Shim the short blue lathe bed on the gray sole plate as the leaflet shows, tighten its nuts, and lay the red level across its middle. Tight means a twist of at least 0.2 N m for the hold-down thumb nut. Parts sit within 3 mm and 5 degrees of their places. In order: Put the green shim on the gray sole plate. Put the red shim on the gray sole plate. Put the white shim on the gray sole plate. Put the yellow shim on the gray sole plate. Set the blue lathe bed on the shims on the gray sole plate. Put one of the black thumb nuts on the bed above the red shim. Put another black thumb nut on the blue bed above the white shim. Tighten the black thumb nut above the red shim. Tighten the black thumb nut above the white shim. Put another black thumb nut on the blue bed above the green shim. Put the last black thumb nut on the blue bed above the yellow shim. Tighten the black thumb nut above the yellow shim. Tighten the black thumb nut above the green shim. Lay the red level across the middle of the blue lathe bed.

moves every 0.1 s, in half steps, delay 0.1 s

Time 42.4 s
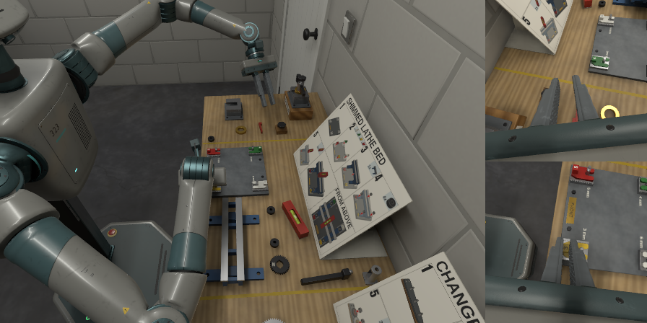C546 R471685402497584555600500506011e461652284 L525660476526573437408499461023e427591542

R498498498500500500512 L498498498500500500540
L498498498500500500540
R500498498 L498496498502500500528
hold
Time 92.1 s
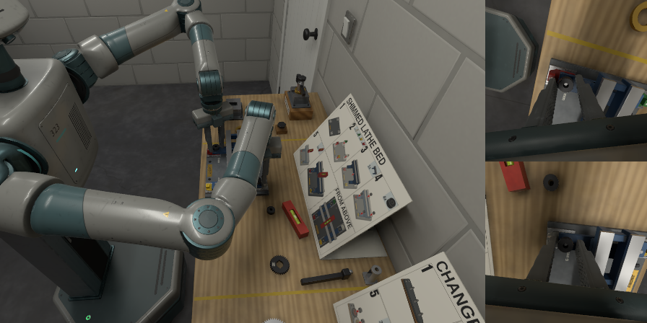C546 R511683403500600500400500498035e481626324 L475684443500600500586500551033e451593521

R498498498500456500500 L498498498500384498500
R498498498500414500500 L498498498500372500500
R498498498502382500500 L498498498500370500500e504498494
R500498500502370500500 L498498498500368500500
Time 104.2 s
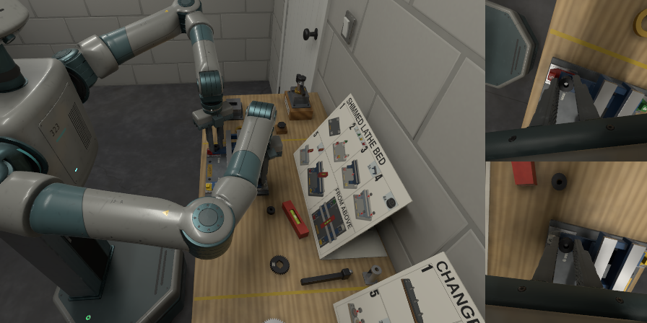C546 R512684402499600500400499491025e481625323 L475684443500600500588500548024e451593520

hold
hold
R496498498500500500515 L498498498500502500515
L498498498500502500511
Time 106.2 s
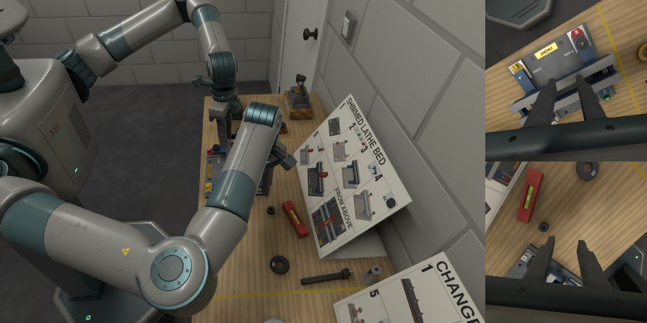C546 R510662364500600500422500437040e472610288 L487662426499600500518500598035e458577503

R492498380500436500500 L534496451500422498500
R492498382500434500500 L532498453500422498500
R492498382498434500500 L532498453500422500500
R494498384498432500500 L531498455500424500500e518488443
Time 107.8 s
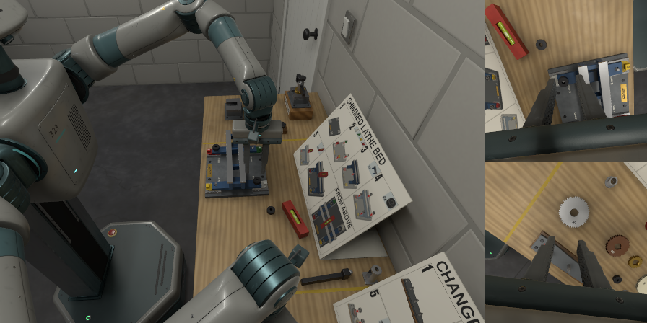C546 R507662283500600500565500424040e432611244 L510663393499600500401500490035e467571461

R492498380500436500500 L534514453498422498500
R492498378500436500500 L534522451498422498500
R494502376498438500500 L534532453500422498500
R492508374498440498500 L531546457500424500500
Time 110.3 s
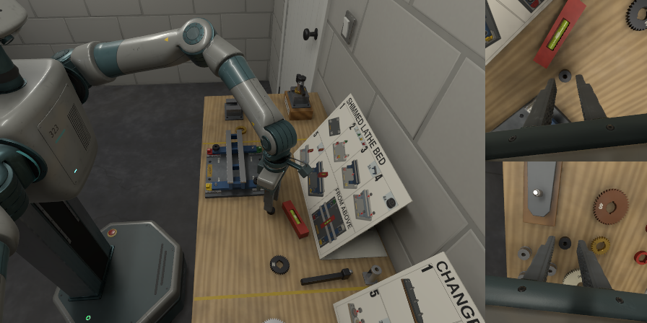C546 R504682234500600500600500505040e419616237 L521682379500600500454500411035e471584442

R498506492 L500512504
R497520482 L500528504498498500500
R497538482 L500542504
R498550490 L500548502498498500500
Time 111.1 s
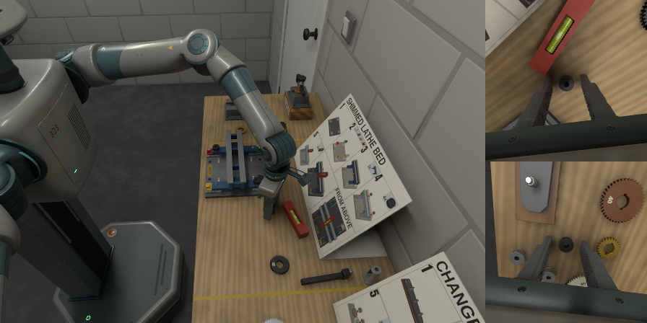C546 R504692231500600500600500505050e419619237 L522692379500600500455500410050e473591441

hold
L498498502
hold
R498496502500500500460 L498498502500500500460
R498496502500500500460 L498498502500500500460
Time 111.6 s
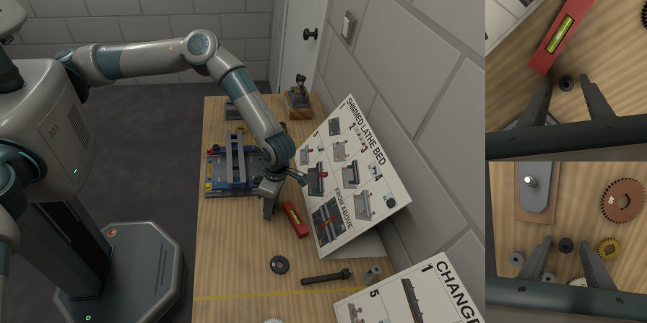C546 R504692231500600500600500505049e419619237 L522692379500600500455500410043e473591441

R498496502500500500460 L498498502500500500460
R498498502500500500475 L498498502500500500490
R498494502 L498494502500500500490
R498474502 L496478504500500500490
R498448502 L496456510
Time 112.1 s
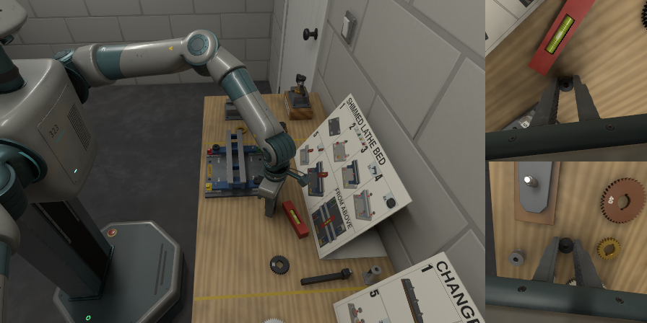C546 R504692231500600500600500505025e419619237 L522692379500600500455500411025e473590441

R496410508500496500500 L493424528500494500500
R493382522500494500500 L486404555500488500500
R490370550500490500500 L481406591500478500500
R485376581500488500500 L474424619500472500500
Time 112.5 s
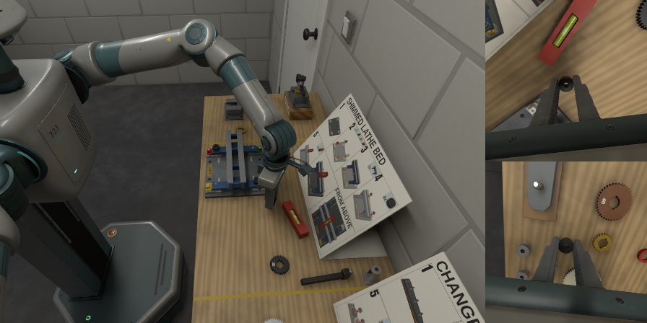C546 R504677233500600500600500507025e418614237 L521680384500600500459500409025e470579450

R480404613500484502500e508474504 L471454639500466502500e474438613
R476434635500484502500e510480506 L469476649500464502500e474460623
R473464649500482502500 L469492651500462502500e474482629
R471484655502482502500 L469498651502462502500e473504639
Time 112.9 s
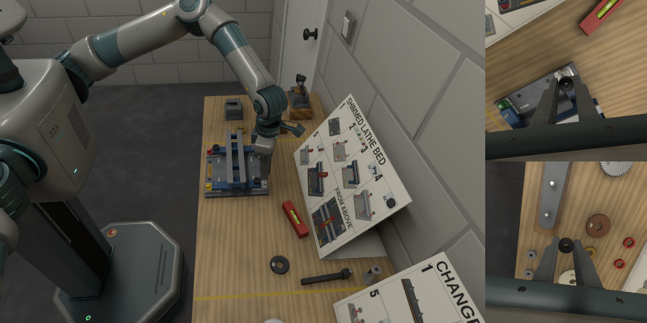C546 R501662251500600499599500516025e419610237 L516672407500600499478500403025e466570472

R471494659502480502500 L469502649502464500500e470514635
R471498659502480502500 L469510643502468500500e466516623
R471500659502480502500 L472520625500474500500e470532611
R471500659502478502500 L477528603500480502500e475538589
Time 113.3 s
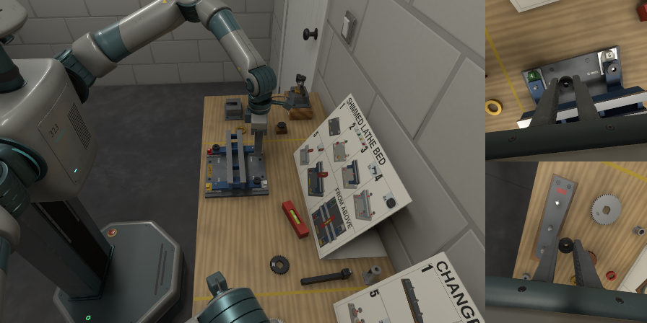C546 R497660278500600499596500527025e424610240 L512673432501600500498500400025e460572495

R471500659502478502500 L484530571500488502500e486536559
R473500659502478500500 L491528544e493522530
R471500659502478500500 L493518520502498500500e500514510
R471500659502478500500
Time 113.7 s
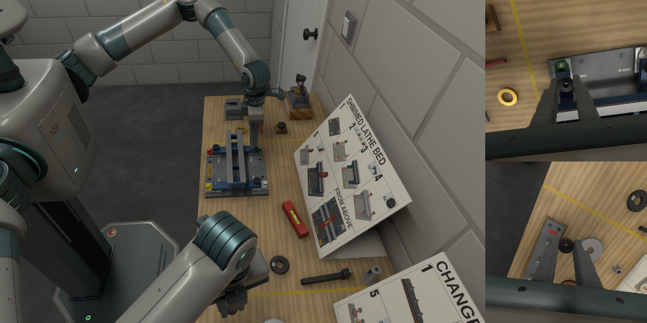C546 R493660304500600499592500539025e436610246 L510678444500600500506500400025e457576503

R471500659502478502500 L496500502
R471498659502478502500
R471498659502478502500
R471498657502478500500e593496603
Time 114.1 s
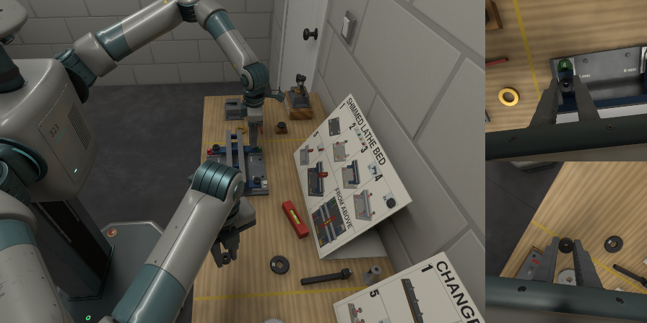C546 R488661331500600499586500551025e452611260 L509679445500600501506501400025e457576503

R471498657502480500500e592496613
R471498657502480500500e588494623
R471498657502480500500e582496631
R473500657502482500500e575494636
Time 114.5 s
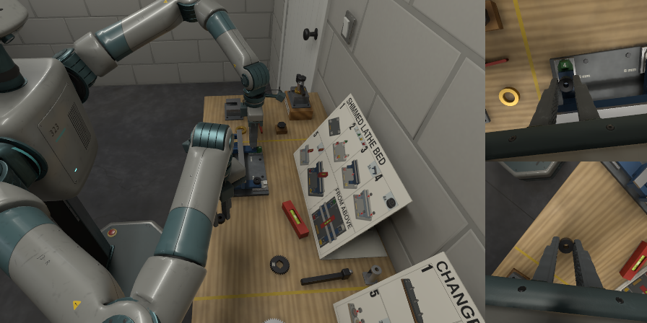C546 R484661358500600500579501561025e468609280 L509679445500600501506501400025e458576503

R473504657502482500500
R471512655502484500500
R473530645502484500500
R474552629502486498500 L498498500
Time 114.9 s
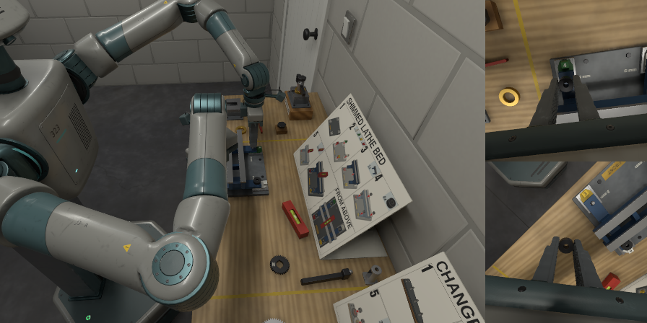C546 R480662385499600500572501569025e478609305 L509679445500600500506500400025e457577503

R481570593502488500500
R488578556502492498500
R495568522502494500500
R496550506
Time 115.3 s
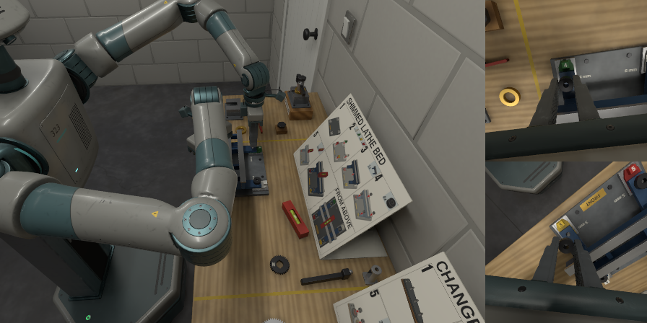C546 R477674400499600500567501574025e481617317 L509679445500600500506500400025e457577503

R498526498
hold
R498502498
hold
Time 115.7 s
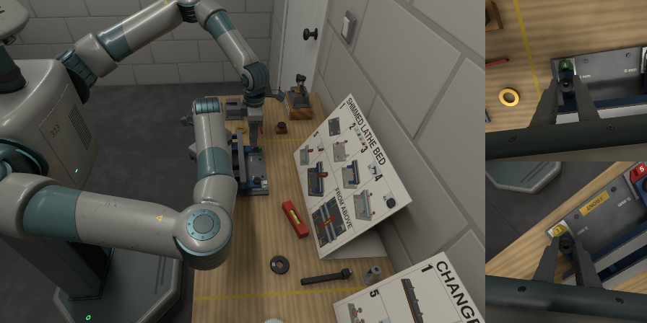C546 R477679401499600500567500575025e481620316 L509679445500600500506500400025e457577503

hold
hold
L498498498
R498498496 L498498496
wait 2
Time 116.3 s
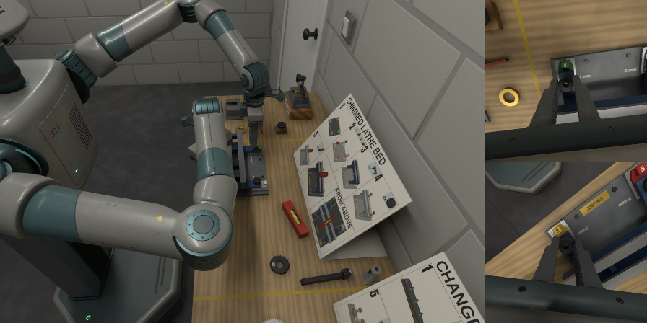C546 R477679400499600500567500575025e481620316 L509679445500600500506500400025e457577503

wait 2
R500504500498500498500 L498502498
R502508500 L498506498
R502512500 L498510498
R500510498 L498510498
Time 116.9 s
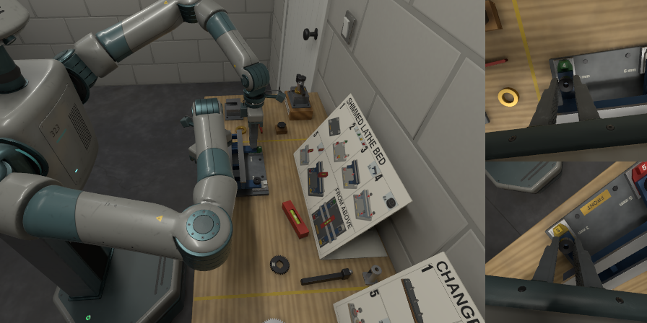C546 R477680400500600499566501575025e481620317 L509680445500600500506500400025e458577503

R498510498 L498508498498500498500
R498508498 L498506498
R498506498 L498504500
R498506500 L498504500
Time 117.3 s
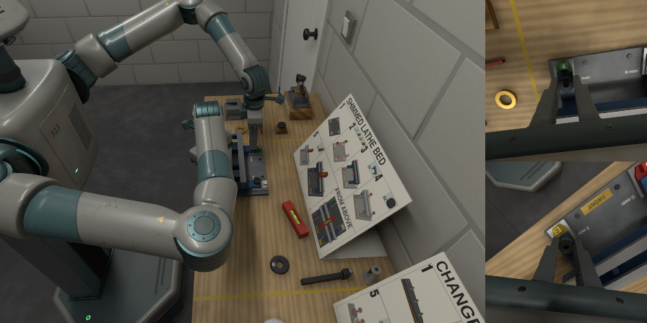C546 R478682400500600500567500575025e481621316 L509682444500600499506499400025e458578503

hold
hold
hold
R498502498500540500500
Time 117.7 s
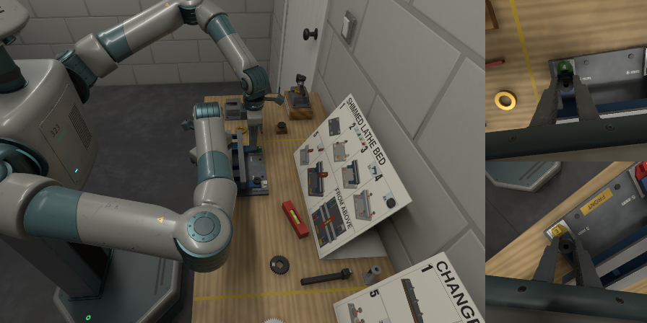C546 R478682400500600500567500575025e481622316 L509682445500600500506500400025e458579503

R498502498500580500500 L498498498500506500500
R498502498500612500500 L498498498502542500500
R498502498500620500500 L498498498502584500500e506518504
R498502498500620500500 L498498498502616500500
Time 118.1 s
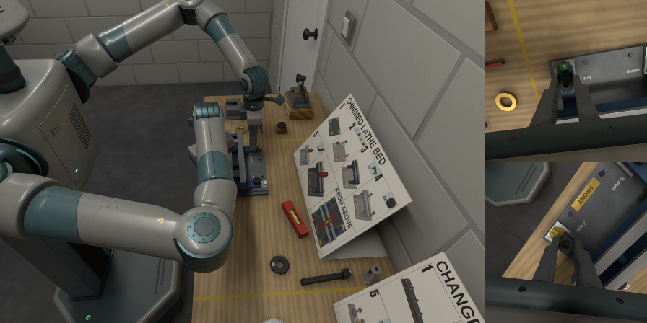C546 R478682400500600500592500539025e480623316 L509682445500600500493500400025e458580504

R498502498500620498500 L498498498500628500500
R498502498500622498500 L498498498500632500500e504528508
R496502498500622498500 L498498498500632500500
R496502498502622500500 L498498498500632500500
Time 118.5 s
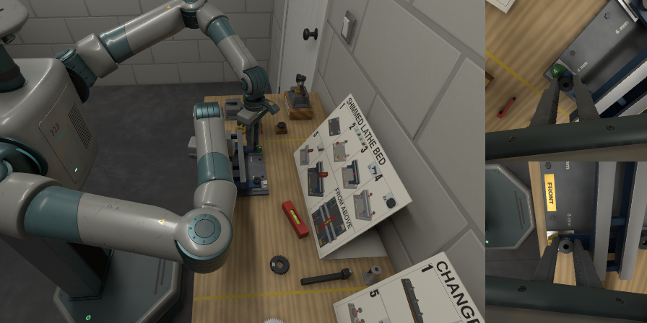C546 R478682400500600499595499469025e480624317 L509682445500600500427500431025e458584506

R496500498502622500500 L498498498500632500500e504524506
R496500498500622500500 L498498498500632500500
R496500498500620500500 L498498498500632500500
R496500498500620500500e500502500 L498498498500630500500
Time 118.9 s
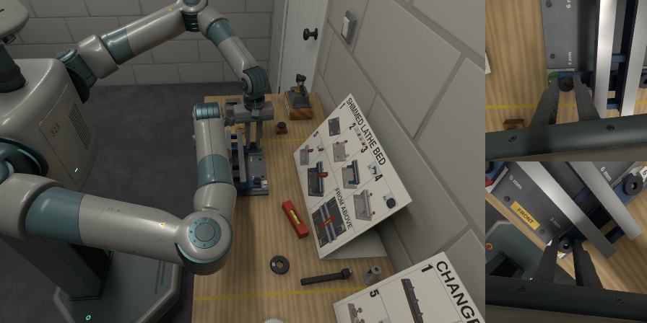C546 R478682400500600500552499414025e480627317 L509682445500600500400500503025e458587508

R496500498500620500500e502482496 L498498498500630500500
R496500498500622500500 L498498498500630498500
R496500498500622500500e502490498 L500498498500632498500e504516500
R496500498500622500500 L500498498500632500500
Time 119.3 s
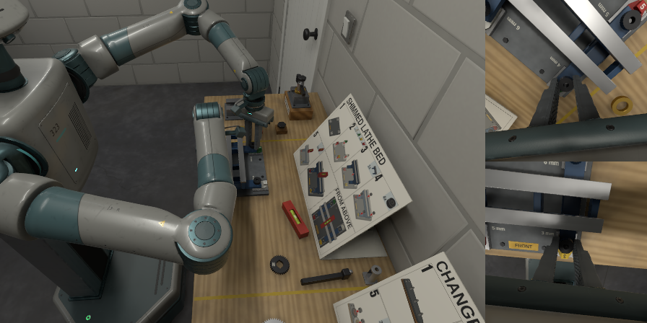C546 R478682400500600500483500401025e480624316 L509683445500600500430500572025e458590509

R496500498500620500500 L500498498502632500500
R496500498500620500500 L500498498500632498500
R496500498500614500500 L498498498500632498500e504516500
R496500498500580500500 L498498498500632498500
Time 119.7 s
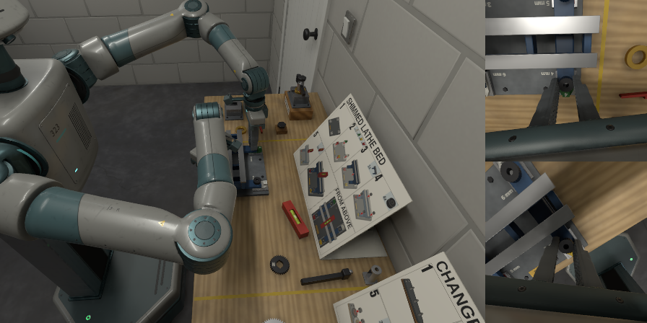C546 R478683400501600499423500437025e480626317 L509683445500600500501500600025e458593510

R496500498500542500500 L498498498500624498500
L498498498500588498500
hold
hold
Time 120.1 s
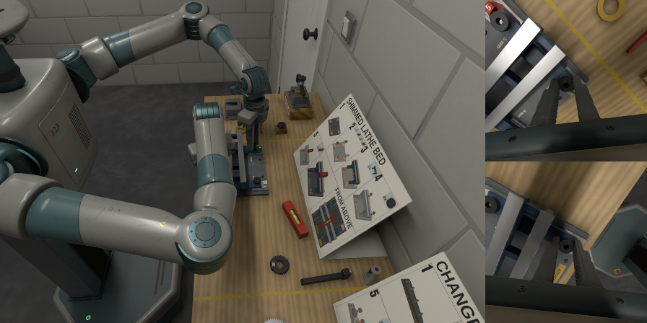C546 R478683400501600499409500459025e480626317 L509683445500600500562500579025e458595511

hold
hold
R498498498500500500500
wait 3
R498498498500500500514 L498498498500500500515
R498498498500500500509 L498498498500500500509
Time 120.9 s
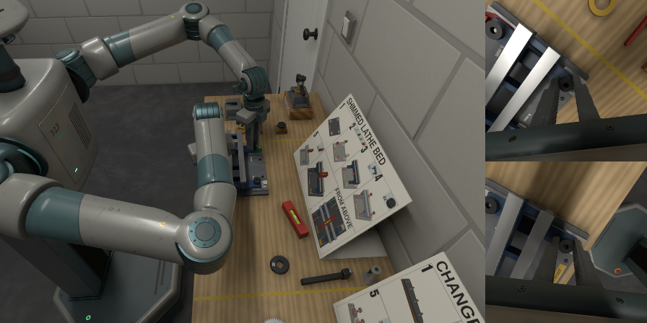C546 R478683400500600499409500460035e480626317 L509683445500600499564500577026e458595511

hold
L500498498
L500498498502484500500
L498498498500444500500
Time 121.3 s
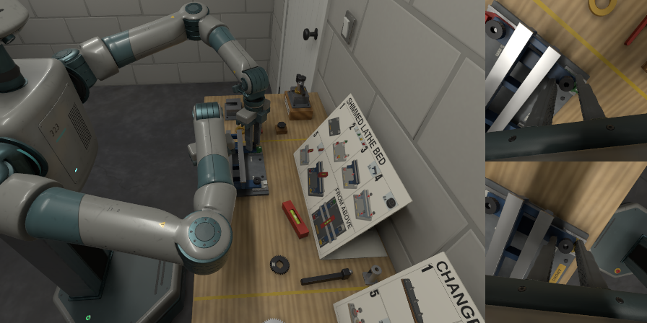C546 R478683400500600499409500460034e480626317 L509683444500600500563500578034e458595510

R498498500500482500500 L498498500500402500500
R498500500500440500500 L498498500500376500500e502490494
R496500500500400500500 L498498500500368500500
R498500498500374500500 L498498498500366500500
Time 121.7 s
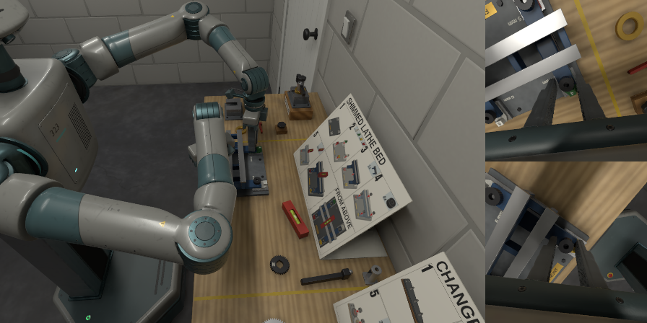C546 R478683400500600499423500436034e480625317 L509683445500600500504500600034e459593510

R498498498500364500500 L498498498500366500500e502486492
R498498498500362500500 L498498498500366500500
R498498500500362500500 L498498500500366500500
R498498498500362500500 L498496498498366500500
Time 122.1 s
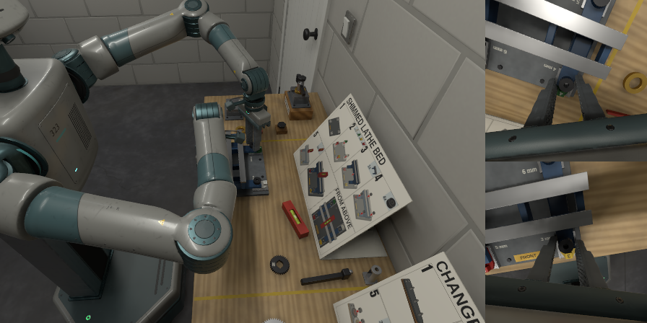C546 R478683400501600499493499400034e480624316 L509683445500600500431500573034e459591509

R498498500500362502500 L498498498498366500500e502486492
R498498500500362502500 L498498498500366500500
R498498500500362500500 L498498498500366500500
R498498498500362500500 L498496498500364500500
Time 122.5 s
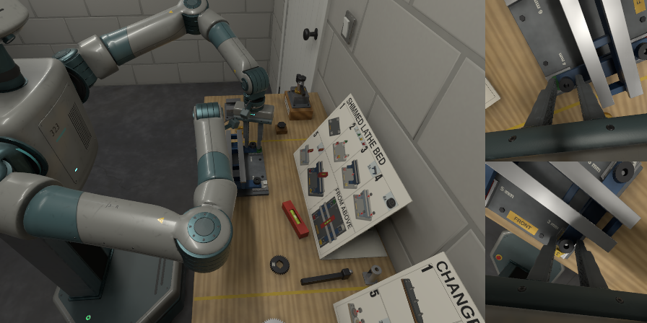C546 R478683400500600499568500427034e480622316 L509683444500600500400500502034e459588507

R498498498500362500500 L498496500500364500500e502484490
R498498498500364500500 L498498500500366500500
R498498500500364500500 L498498500500366500500
R498498498500362500500 L498498498500366498500e502480486
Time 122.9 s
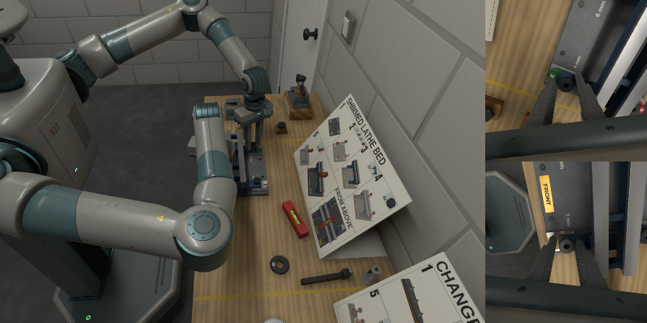C546 R478683400500600500600500499034e481620316 L509683445500600500429500430034e459585506

R498498500500362500500 L498498498500366500500
R498498500500362500500 L498498498500366500500
R498498498500362500500 L498496500500366500500e501478484
R498500498498362500500 L498498500500366500500
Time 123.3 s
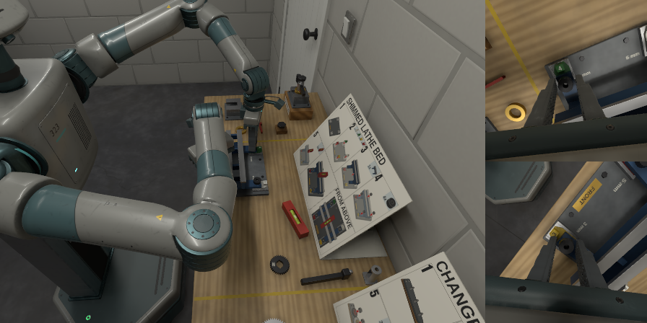C546 R478683400501600500569500572034e481619316 L509683444500600500501500400034e458581504

R498500498498362500500 L498498500500366500500
R498498500498362500500 L498498498500366500500e503474476
R498498500500362502500 L498498498500366500500
R498498500500362502500 L498496498500366500500
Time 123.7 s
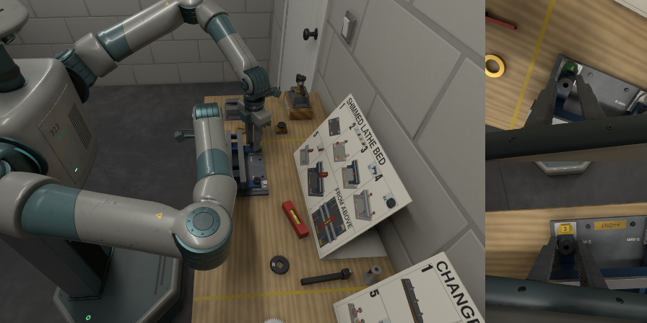C546 R478683400501600499494501600034e481618316 L509683445500600500572500431034e458576501

R498498498500364500500 L498498498500366500500
R498498498500364500500e500490502 L498498500500366500500
R498498498500362500500 L498498500500382500500
R498498500500362500500 L498496500500422500500
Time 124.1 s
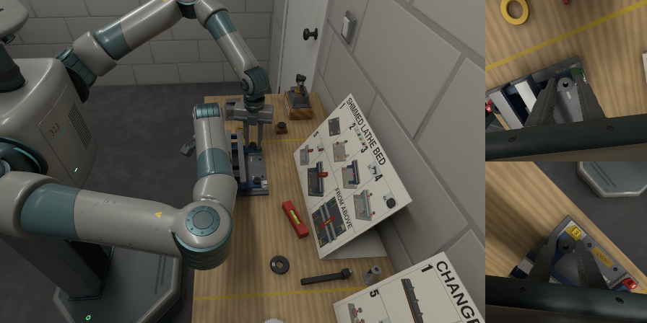C546 R478683400500600500424500565034e481616316 L509683444500600500600500501034e458570497

R498500500500378500500
R500498500500422500500
R498498500500464500500
R498498498500490498500
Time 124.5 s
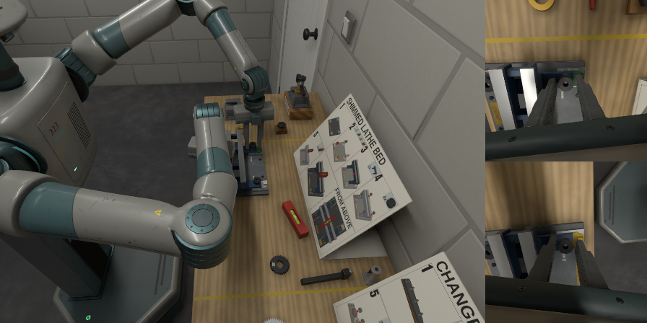C546 R478683400500600500401500515034e481616316 L509682444500600500598500517034e458569496

R498498498
hold
R498498500500500500466 L498500500500500500466
R498498500
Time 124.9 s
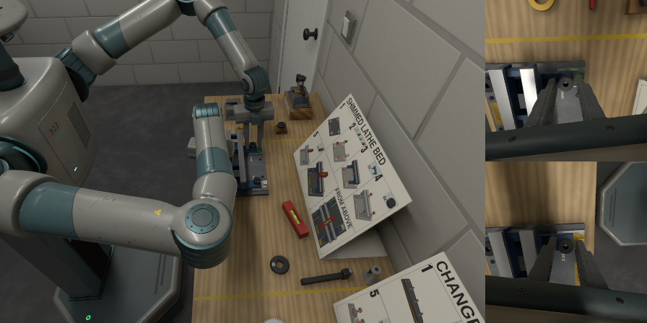C546 R478683400501600500401501514025e481616316 L509682444500600500599500517030e458569496

hold
L498498500
R496498500500518500500
R496498500500560500500
R496498500500602500500 L498498498500516500500e502520506
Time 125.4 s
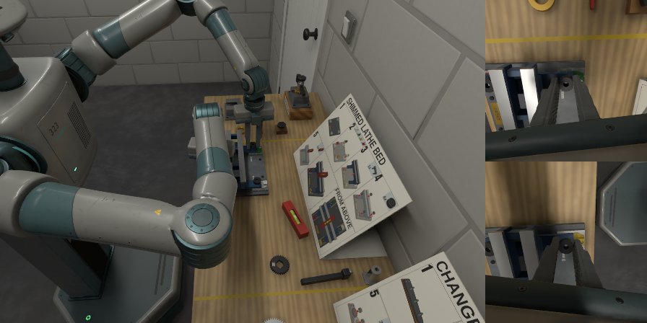C546 R478683400501600500402501519025e481616316 L509682444500600500599500517025e458569496

R498498500500628500500e500506500 L498500498500558500500e503558536
R498498500502636500500 L498498498500598500500e504572546
R498498500502636500500 L498498500500624500500
R498498500502638500500 L498498500500630498500
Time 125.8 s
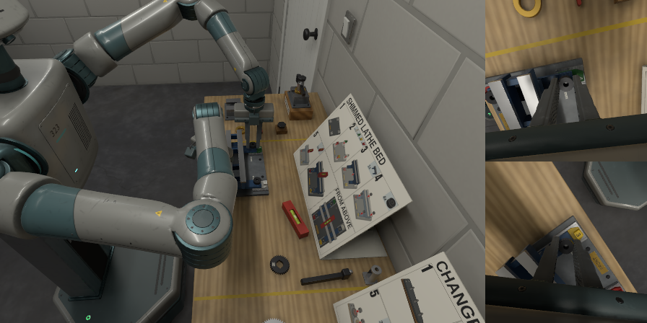C546 R478683400500600499440501580025e481617316 L509683444500600500598500482025e458577502

R498498498502638500500 L500498498500632498500
R498498498500638500500 L500498498500632500500
R498498498500638500500 L500498498500634500500e504528510
R498498498500638500500 L500498498500634500500
